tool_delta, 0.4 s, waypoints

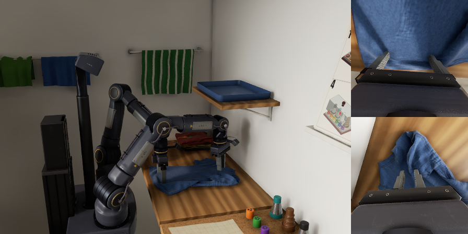R 215 667 1463, 6 100 2, -60 5 -80, 25. L -76 715 1467, 0 100 0, 22 0 -97, 109. Base. Camera 729, 0 27 96, 100 1 0

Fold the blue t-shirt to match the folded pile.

R498534479499499472500 L499499502500500500501 B500500500
